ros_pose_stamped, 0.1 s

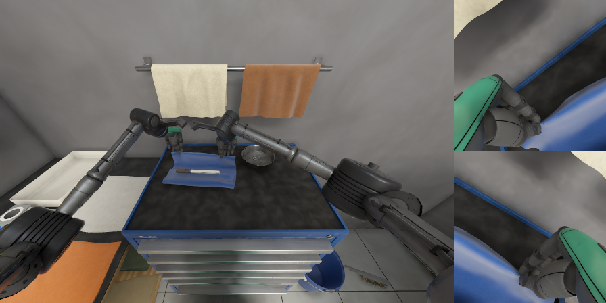R 604 23 182, 1 8 -100, 100 -8 0, 0, tips 15 40 125, 21 52 126, 4 51 125, -12 47 122, -28 49 109. L 620 204 188, -1 -8 -100, -100 10 0, 0, tips 15 -40 125, 20 -52 126, 4 -52 126, -13 -47 122, -28 -49 109. Base. Head 0 36. Camera 100 0 580, 79 0 -61, 0 -100 0
right_pose: {position: {x: 0.6038, y: 0.0229, z: 0.1824}, orientation: {x: -0.735, y: -0.677, z: -0.032, w: 0.028}}
right_gripper: {position: 0.0000}
right_thumb: {thumb_x: 0.0147, thumb_y: 0.0396, thumb_z: 0.1252}
right_index: {index_x: 0.0208, index_y: 0.0518, index_z: 0.1259}
right_middle: {middle_x: 0.0043, middle_y: 0.0509, middle_z: 0.1253}
right_ring: {ring_x: -0.0124, ring_y: 0.0474, ring_z: 0.1219}
right_little: {little_x: -0.0278, little_y: 0.0491, little_z: 0.1092}
left_pose: {position: {x: 0.6198, y: 0.2038, z: 0.1881}, orientation: {x: 0.671, y: -0.741, z: 0.027, w: 0.031}}
left_gripper: {position: 0.0000}
left_thumb: {thumb_x: 0.0148, thumb_y: -0.0397, thumb_z: 0.1254}
left_index: {index_x: 0.0195, index_y: -0.0519, index_z: 0.1260}
left_middle: {middle_x: 0.0042, middle_y: -0.0522, middle_z: 0.1258}
left_ring: {ring_x: -0.0126, ring_y: -0.0472, ring_z: 0.1220}
left_little: {little_x: -0.0276, little_y: -0.0490, little_z: 0.1089}
base: {forward: 0.0000, left: 0.0000, turn_left: 0.000}
head: {pan: -0.001, tilt: 0.629}

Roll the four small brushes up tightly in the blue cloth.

right_pose: {position: {x: 0.5920, y: 0.0230, z: 0.1890}, orientation: {x: -0.735, y: -0.677, z: -0.030, w: 0.029}}
right_thumb: {thumb_x: 0.0179, thumb_y: 0.0655, thumb_z: 0.1144}
right_index: {index_x: 0.0196, index_y: 0.0376, index_z: 0.1199}
right_middle: {middle_x: 0.0047, middle_y: 0.0453, middle_z: 0.1226}
right_ring: {ring_x: -0.0124, ring_y: 0.0480, ring_z: 0.1219}
right_little: {little_x: -0.0277, little_y: 0.0493, little_z: 0.1092}
left_pose: {position: {x: 0.6080, y: 0.2049, z: 0.1956}, orientation: {x: 0.671, y: -0.741, z: 0.026, w: 0.033}}
left_thumb: {thumb_x: 0.0178, thumb_y: -0.0656, thumb_z: 0.1148}
left_index: {index_x: 0.0194, index_y: -0.0369, index_z: 0.1201}
left_middle: {middle_x: 0.0047, middle_y: -0.0445, middle_z: 0.1223}
left_ring: {ring_x: -0.0126, ring_y: -0.0480, ring_z: 0.1220}
left_little: {little_x: -0.0275, little_y: -0.0490, little_z: 0.1089}
base: {forward: 0.0001, left: 0.0000, turn_left: 0.000}
head: {pan: -0.003, tilt: 0.629}
